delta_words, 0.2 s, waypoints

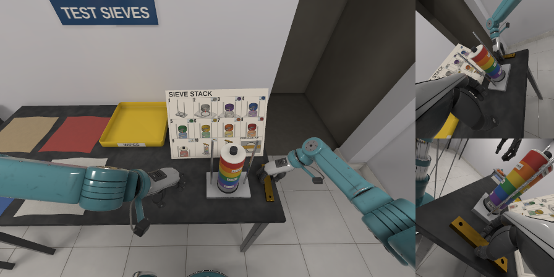R 246 650 352, -3 100 -1, -100 -3 8, 22, tips 15 31 126, 21 68 126, 4 69 126. L -104 485 218, 0 100 0, -63 0 -78, 48, tips 15 -15 125, 21 -79 125, 4 -78 125. Base. Head 0 48. Camera 1447, 0 74 67, 100 0 0

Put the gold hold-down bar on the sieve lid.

R left 4 up 7 tipaway 1 close 15t502528491i499485496m501492498 L right 0 open 1t500500500i500499500m500500500 B500500500
